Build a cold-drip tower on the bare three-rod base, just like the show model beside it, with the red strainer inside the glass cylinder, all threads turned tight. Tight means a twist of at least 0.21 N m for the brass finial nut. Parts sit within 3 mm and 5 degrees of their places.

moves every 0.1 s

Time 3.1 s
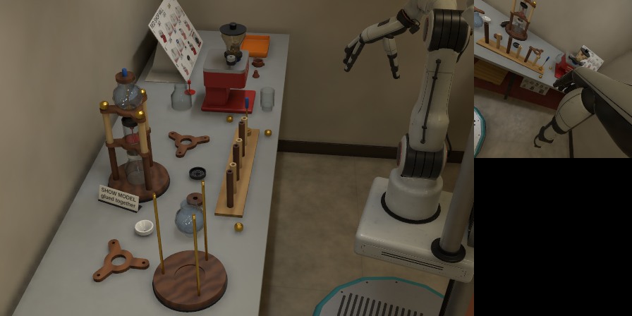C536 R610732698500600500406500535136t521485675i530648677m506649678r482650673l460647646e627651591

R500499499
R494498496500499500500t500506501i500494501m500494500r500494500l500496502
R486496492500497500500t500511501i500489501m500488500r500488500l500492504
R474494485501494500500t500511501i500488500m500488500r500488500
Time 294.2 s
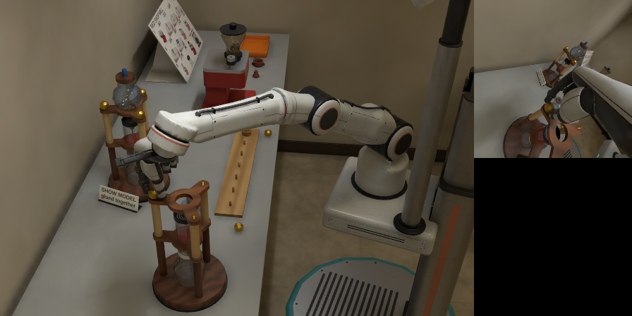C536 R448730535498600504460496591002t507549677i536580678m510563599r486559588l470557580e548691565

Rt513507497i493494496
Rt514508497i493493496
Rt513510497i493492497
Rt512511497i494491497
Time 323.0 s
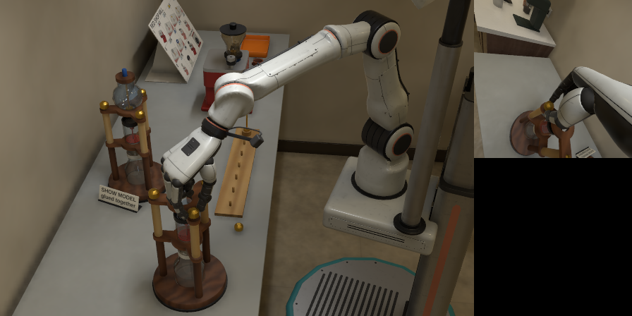C536 R474730516499600499417499444012t520542677i522589678m510563599r486559588l469558579e585654595

Rt498496500i503503500
Rt491500500i509500500
Rt485505500i515495500
Rt484509500i515492500
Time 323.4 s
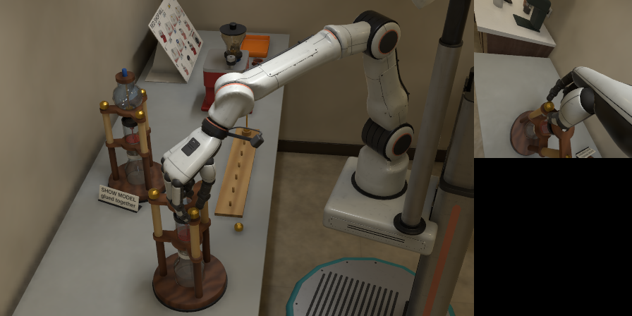C536 R474730516499600500417499444011t508543677i536588679m509563599r486559588l469558579e585654595

Rt490509499i508492499
Rt500510499i500491498
Rt507511499i495490498
Rt509510499i493488497
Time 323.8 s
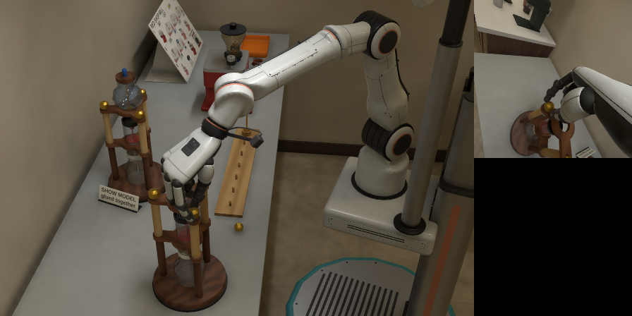C536 R474730516499600499417499444000t504554676i539581678m509563599r486559588l469558579e585655595

Rt509505500i495491498
Rt509504499i495492497
Rt510504499i494492497
Rt511504498i493492496
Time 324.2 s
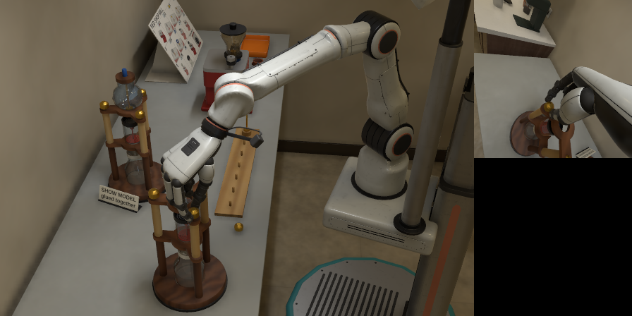C536 R474730516499600499417499444002t508550676i535584679m509563599r486559588l469558579e585654595

Rt512505498i493492496
Rt513506498i493492496
Rt512508497i493491496
Rt510510497i494490497
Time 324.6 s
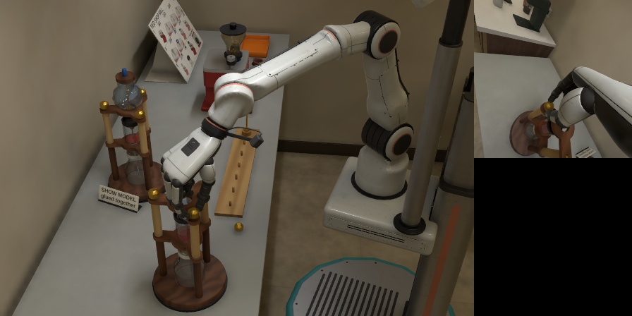C536 R474730516499600499417499444008t518545676i525587678m509563599r486559588l469558579e585654595

Rt508511497
Rt502498500i498502500
Rt501495500i500505500
Rt499495500i501505500
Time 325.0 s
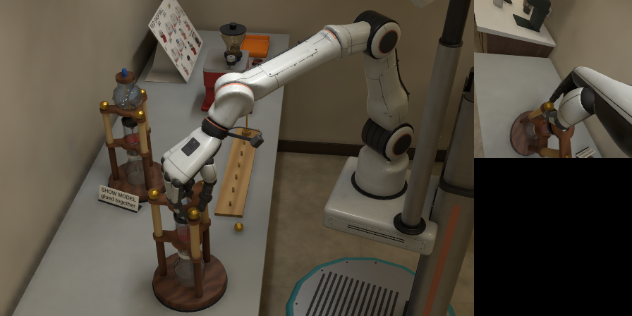C536 R474730516499600499417499444014t521542676i522590678m510563599r486559588l469558579e585654595

Rt493498500i506502500
R501500501t486503500i513497500
Rt483508500i516493500
Rt488510499i512491499
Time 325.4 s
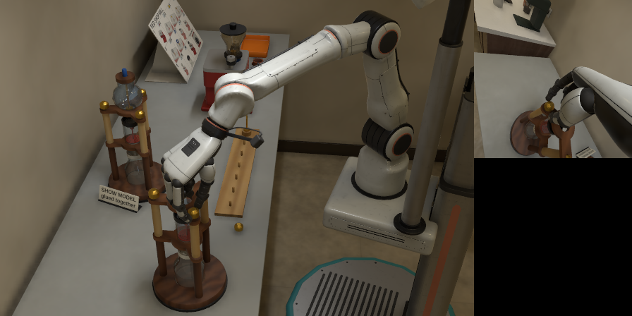C536 R474730516499600500417499444008t504545677i538586678m509563599r486559588l469558579e585654595

Rt497509499i504491499
Rt505510499i497490498
Rt508510499i493489497
Rt509505500i494492498
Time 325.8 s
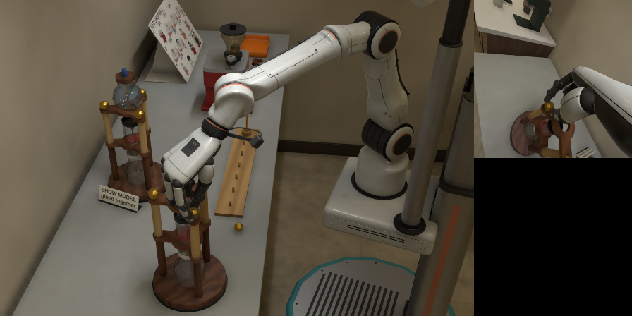C536 R474730516499600499417499444000t505554676i538580678m509563599r486559588l469558579e585654595

hold
Rt510504499i495493497
Rt510504499i494493497
Rt511505498i492493496
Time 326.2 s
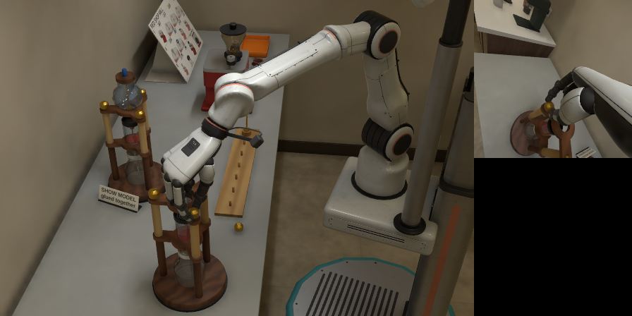C536 R474730516499600499417499444003t509549676i534584679m509563599r486559588l469558579e585654595

Rt512506498i493492497
Rt512507497i493492496
Rt511509497i494490496
Rt510510497
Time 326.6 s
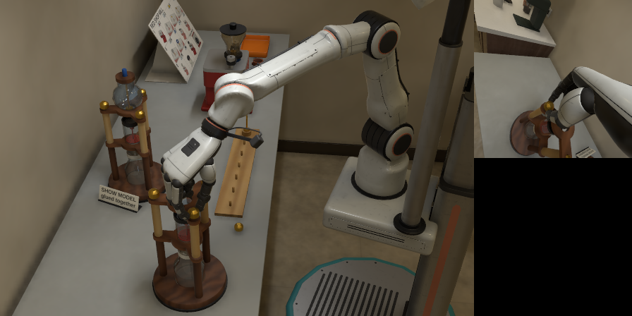C536 R474730516499600500417499444008t517545676i525587678m509563599r486559588l469558579e585654595

Rt503499500i497501500
Rt501496500i499504500
Rt501495500i500505500
Rt497497500i504503500
